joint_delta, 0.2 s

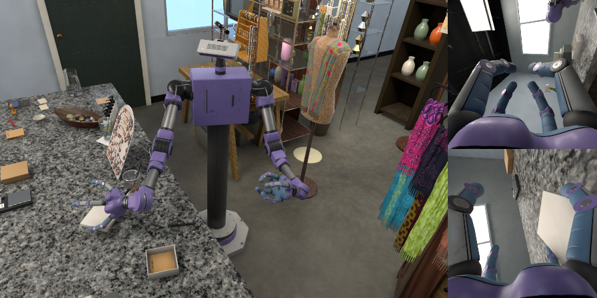R joints 53 15 39 -19 -126 -1, 641 -681 116, -36 -88 -31, 74 -6 -67, 194, tips 0 -107 179, 106 0 178, 0 106 177, -106 0 179. L joints 24 9 70 149 -89 -28, 695 112 187, 28 -86 43, -49 -51 -71, 44, tips 0 32 179, 31 0 178, 0 -32 179, -32 0 179. Camera 1825 -284 1209, -81 14 -57, 16 99 3

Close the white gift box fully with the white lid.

R486485539460553433496i496503501m503496501r500500500 L500500500500500500501t500500500i500500500m500499500r500500500
